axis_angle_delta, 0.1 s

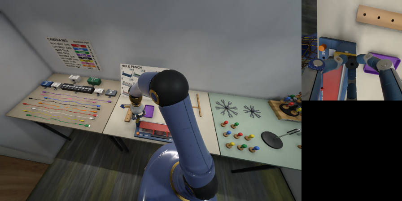R 374 324 120, -3 4 -100, 94 -33 -4, 20, tips 0 -18 146, 15 10 147, -16 10 146. Base. Camera 15 164 790, 61 11 -79, 18 -98 0

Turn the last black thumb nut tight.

position: 0.0 0.1 0.2; rotation: 0.00 0.00 -1.00 27.5; gripper: 0.6; thumb: 0.0 1.1 -0.5; index: -1.4 -1.0 -0.8; middle: 1.6 -0.8 -0.8
base: 0.0 0.0 0.0
